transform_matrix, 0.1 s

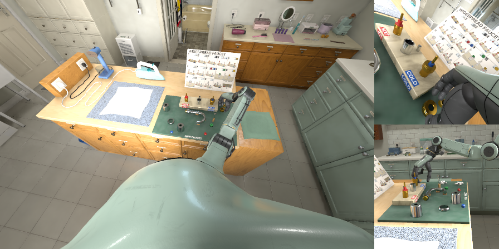R 672 -398 51, 0 0 -100, 99 10 0, 44, tips 19 24 149, 31 88 150, 8 88 149, -13 48 80. Camera 100 -13 762, 55 -10 -83, -18 -98 0
matrix: -0.102 0.995 -0.002 0.672 0.995 0.102 0.002 -0.398 0.002 -0.002 -1.000 0.051; gripper: 0.044; thumb: 0.019 0.024 0.149; index: 0.031 0.088 0.150; middle: 0.008 0.088 0.149; ring: -0.013 0.048 0.080

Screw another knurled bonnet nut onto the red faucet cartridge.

matrix: -0.101 0.995 -0.002 0.672 0.995 0.101 0.001 -0.397 0.001 -0.002 -1.000 0.049; thumb: 0.019 0.025 0.149; index: 0.031 0.087 0.150; middle: 0.008 0.087 0.149
